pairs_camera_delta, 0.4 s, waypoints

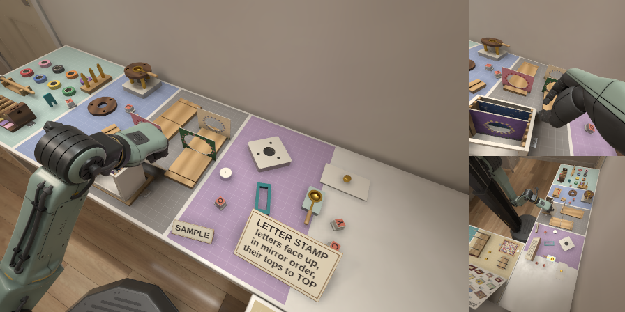R -236 -1 613, -24 40 88, 62 -64 46, 6, tips 20 39 149, 21 74 150, 8 53 89, -13 48 79. Base. Camera 619, 5 -62 -78

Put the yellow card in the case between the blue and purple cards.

position x=+0 y=+13 z=+20 rotation rx=-0.5 ry=+0.3 rz=-0.3 grip=-1 thumb thumb_x=+0 thumb_y=+1 thumb_z=+0 index index_x=+0 index_y=+0 index_z=+0 middle middle_x=+0 middle_y=+0 middle_z=-1 ring ring_x=+0 ring_y=+0 ring_z=+0
